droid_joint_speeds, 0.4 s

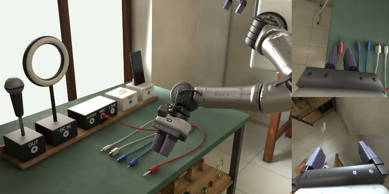R joints 37 113 -22 120 125 -71 138, 351 -448 359, 32 30 -90, 85 -51 13, 94. L joints 106 126 -124 123 29 -74 -90, 192 678 66, 13 63 -77, 98 -20 0, 22. Torso joints 252. Base. Camera -155 1317 529, 49 -79 -38, -85 -53 0

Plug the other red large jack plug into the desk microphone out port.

[0.00, 0.00, 0.00, 0.00, 0.00, 0.00, 0.00, 0.00, 0.03, -0.08, -0.12, -0.12, -0.03, 0.06, 0.08, 0.76, 0.000, 0.000, 0.000, 0.000]
